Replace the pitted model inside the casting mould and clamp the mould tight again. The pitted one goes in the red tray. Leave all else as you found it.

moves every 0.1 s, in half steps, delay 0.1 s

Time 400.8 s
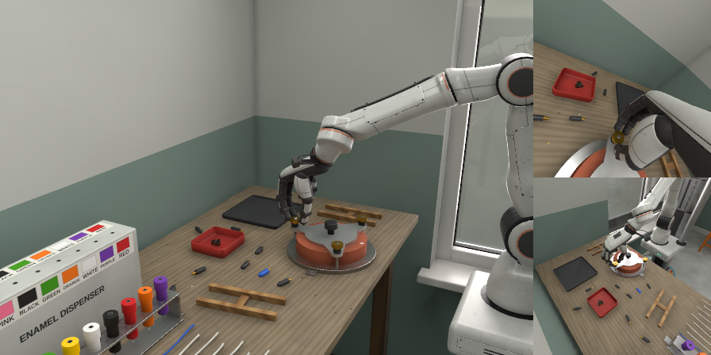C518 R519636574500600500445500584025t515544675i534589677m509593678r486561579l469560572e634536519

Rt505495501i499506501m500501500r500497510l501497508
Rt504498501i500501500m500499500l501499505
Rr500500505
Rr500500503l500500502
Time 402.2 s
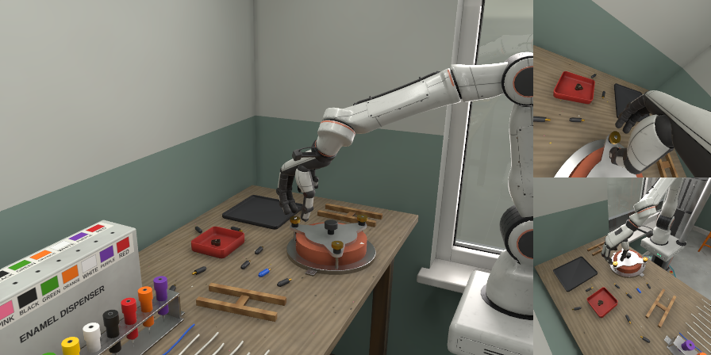C518 R521630572500600500446500584042t521535677i534598678m509598678r486557594l470555585e637535518

R550482424
R558490413
R557494411
R557498411
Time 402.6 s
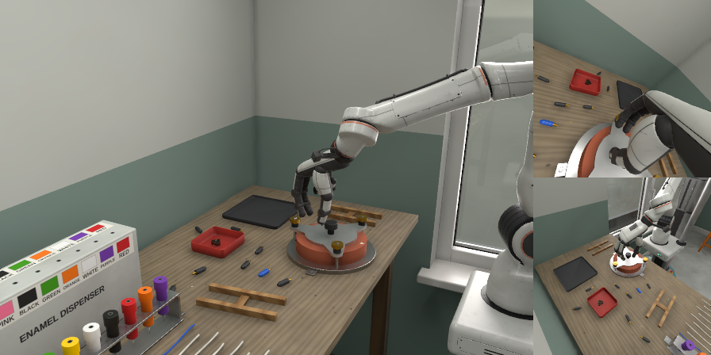C518 R533627553499600501446499584042t521535677i534598678m509598678r486557594l470555585e654534514

R556500414
R551502421498498497500
R543502435
R533504450
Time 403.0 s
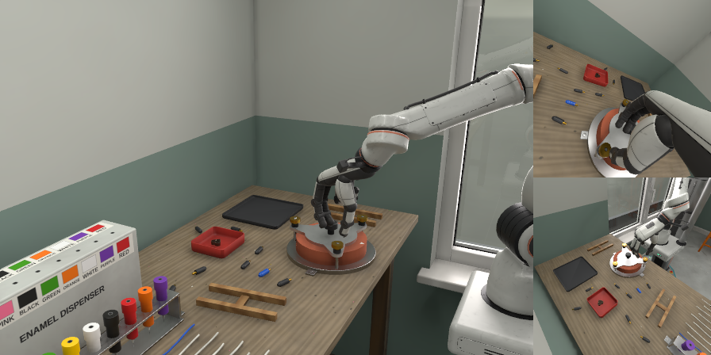C518 R543627536499600501445498584042t521534677i534598678m509598678r486557594l470555585e666535515

R522502466
R512502481
hold
hold
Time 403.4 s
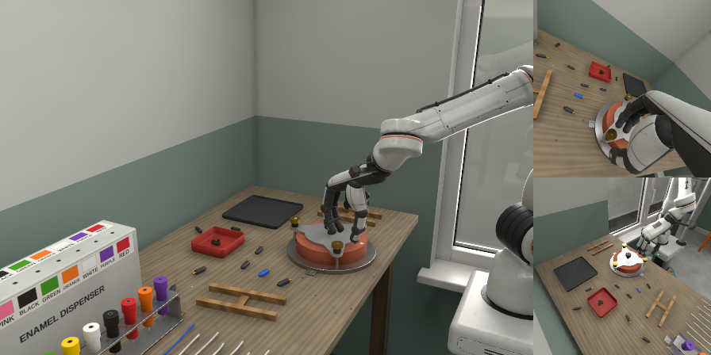C518 R546627531500600501445499584042t521534677i534598678m509598678r486557594l470555585e668536516

hold
hold
hold
hold
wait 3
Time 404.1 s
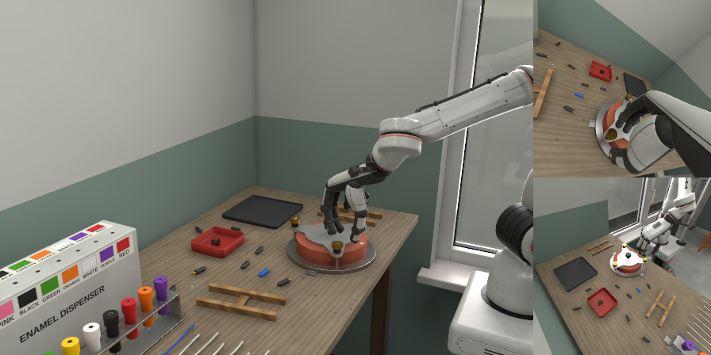C518 R546628531500600500445500584042t521534677i534598678m509598678r486557594l470555585e668536516

R500500500
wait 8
R488514507
R476530514
R481538511
R493534504
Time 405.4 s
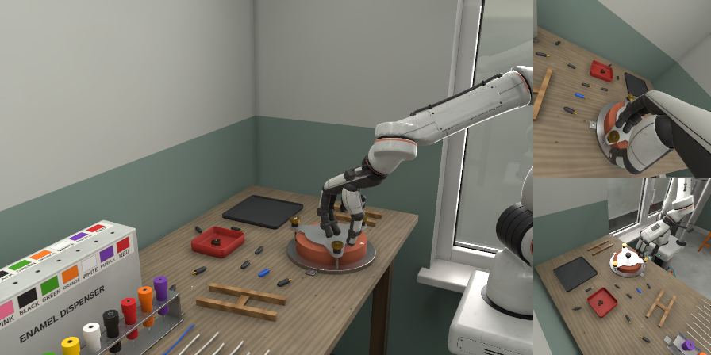C518 R543632533501600500445500583042t521534677i534598678m509598678r486557594l470555585e662535515

R501522502
hold
hold
hold
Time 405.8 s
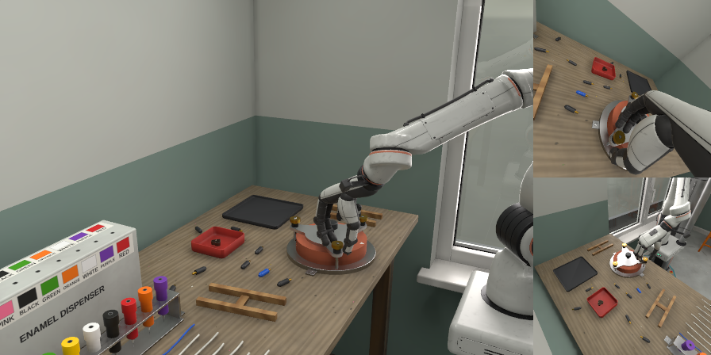C518 R542636533500600500445500583042t521534677i534598678m509598678r486557594l470555585e661535515

R501500522t501504500i500499500m500498500
R496500537t501505500i500496500m500495500
R473500513
R454498476t500502499i500496500
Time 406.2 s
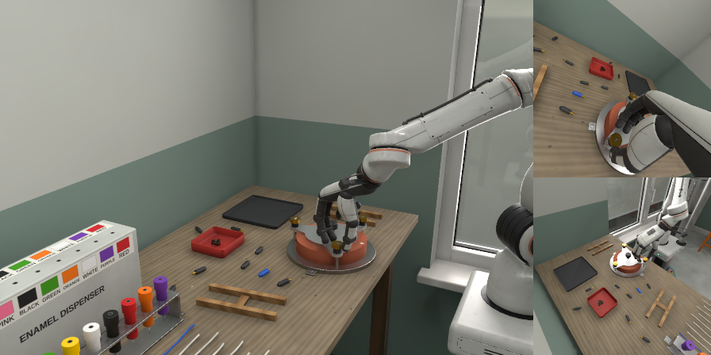C518 R542636537500600499445501584042t521532678i534596678m509595678r486557594l470555585e659534514

R476498451t504515497i499499500m500498499r500501498l501500499
R521498453t504526494i499494498m500494497r500500496l501501496
R569498495t503531491i498488497m500488495r500500496
R585500543m499486495r500500496l501501496
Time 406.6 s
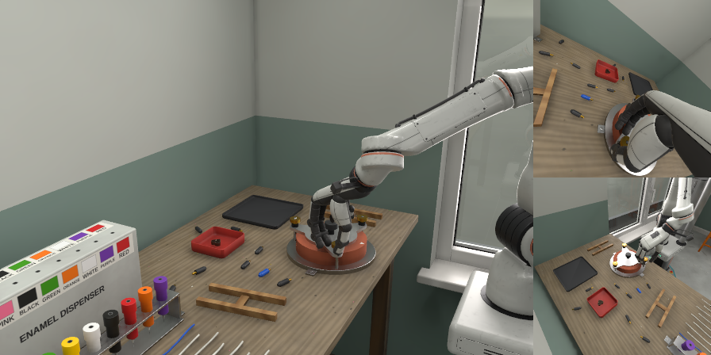C518 R540635529500600501445499583023t522550674i533590677m510598678r486557591l470556582e662535515

R538502552t501511496i499493498r500500496l501501496
R478508541t496501500i496487496m500496499r500500496
R431504501t498489505i499495499m500503503r500501496l500501497
R433504469t502483506i501505502m501508504r500501496l500501497
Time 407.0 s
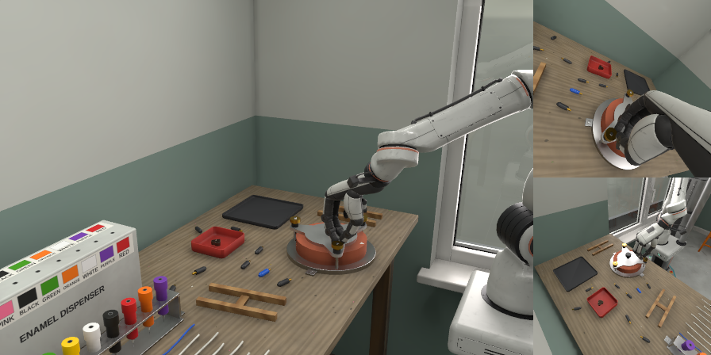C518 R543635538500600500445500583000t516562669i532584675m508582674r486557587l470557578e660535514

R469506447t509475508i501509503m500510504r500500507l500499506
R511506440t518473509i501507502
R557508478t526472510m500504501
R581514536t519483504r499500503l500500503
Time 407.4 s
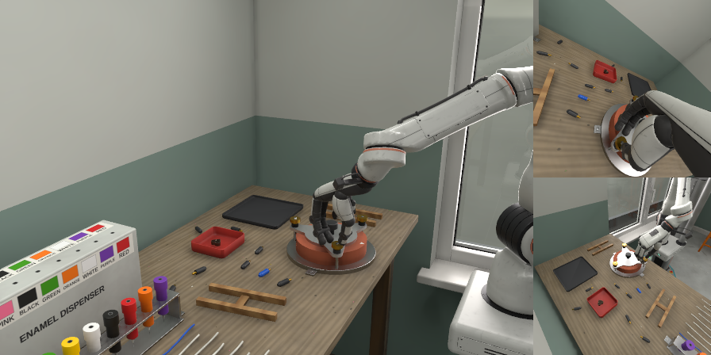C518 R540634530500600500444500583025t511546674i533592678m509593678r487557591l470556581e658534515

R535506551t505502500m500493498l500499502
R467502535t499508498i498491498
R428500500t495509499
R436500470i500499500
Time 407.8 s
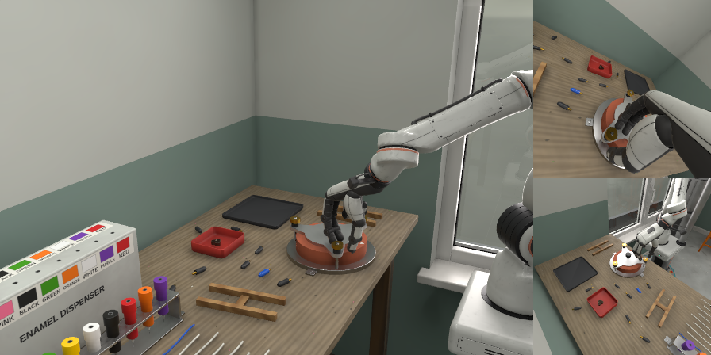C518 R543636537500600499445501583037t521534677i534593678m509593678r486557594l470555585e659535514

R474496452t504509499i500501500
R519498454t505510498m500501500
R569498495t501502499
R585498543m500499500
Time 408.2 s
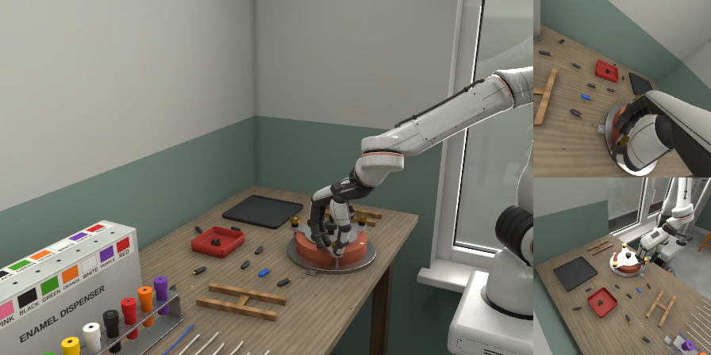C518 R540636529500600501445499583033t522541676i534593678m510598679r486557594l470555585e661535515

R539502554m499491498
R469504539i498491499
R428500503m500499500
R434500471i500499500
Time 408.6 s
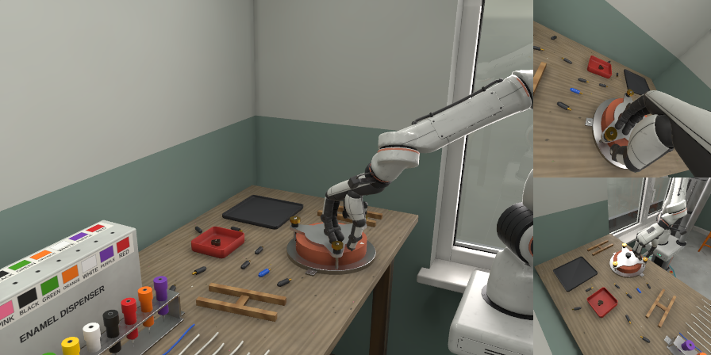C518 R543636537500600499445501583035t518536677i534593678m509593678r486557594l470555585e659535514

R473498451m500501500
R518498452t507511499i500501500
R570498496t501503500
R586498540t500500501
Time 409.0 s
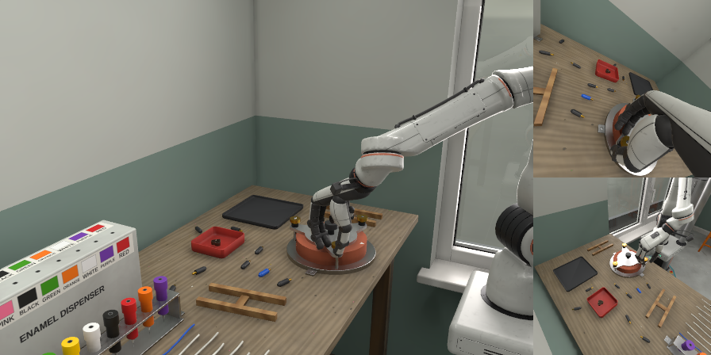C518 R540636529500600501445499583034t522541676i534593678m510599679r486557594l470555585e661535515

R535502533t499499500m499491497
R475504505t499499500i497491498m500497499
R455502491i499493499m500499500
Ri499494499
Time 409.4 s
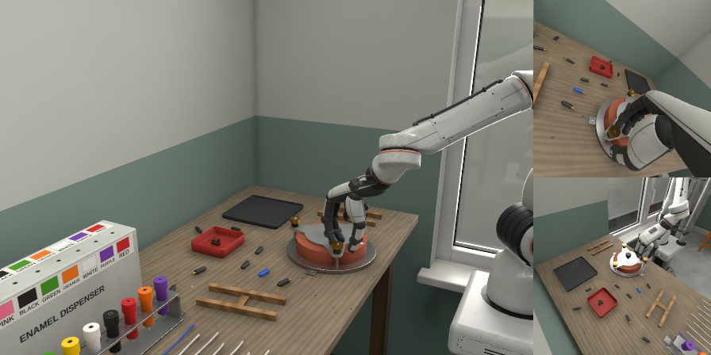C518 R545636533500600500445500583033t521540676i534596678m509593677r486557594l470555585e664535515

Ri500499500
Ri500502500
hold
hold
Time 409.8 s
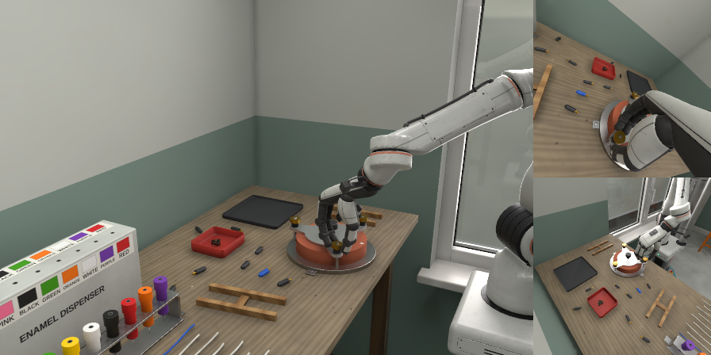C518 R542636533500600500445500583031t521540677i533592678m509593678r486557594l470555585e661535515

R503496524
R497496539
R473498513
R454498476
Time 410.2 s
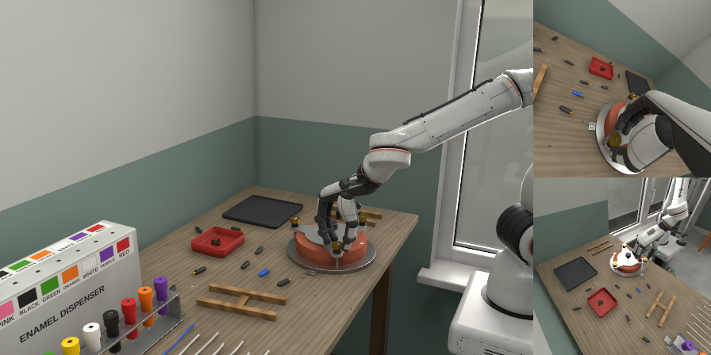C518 R542636537500600499445501584039t520533678i533593678m509593678r486557594l470555585e659534514

R474498452t505510499
R518498452t507512498
R570500496t502504499
R585500543t500499500
